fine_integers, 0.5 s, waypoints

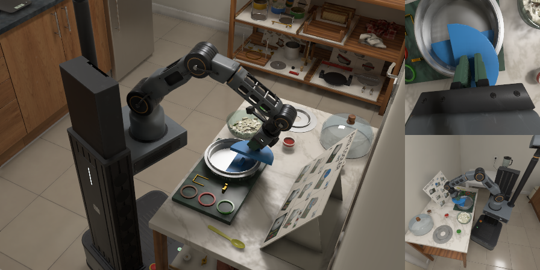R 250 -393 120, -17 48 -86, 95 30 -2, 11. Base. Camera -742 -1157 1222, 52 55 -65, 74 -68 2
25018,-39258,12038,-15830,-21495,-4105,1117,0,0,0

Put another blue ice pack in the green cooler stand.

22139,-36232,12182,-8674,-24601,-2047,33,4,0,-1
